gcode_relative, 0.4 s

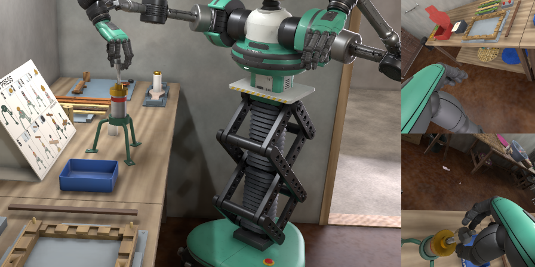R 603 -183 1106, 1 1 -100, -9 100 1, 33, tips 15 22 125, 24 70 125, 6 71 125, -10 40 63, -22 40 57. L 418 398 1198, 0 0 -100, -100 0 0, 96, tips 15 12 123, 21 -106 124, 4 -106 125, -13 -107 122, -28 -104 102. Base. Camera 1637 1010 1472, -73 -59 -35, -65 76 5

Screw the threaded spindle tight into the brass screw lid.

T1 G91 G1 X0.0 Y0.0 Z0.0 A-0.2 B0.0 C0.2 S28.9
T1 M100 (thumb) -0.4 4.0 -0.1
T1 M100 (middle) 0.0 -2.6 0.0
T1 M100 (ring) 0.0 0.0 4.0
T1 M100 (little) 0.7 -1.0 3.0
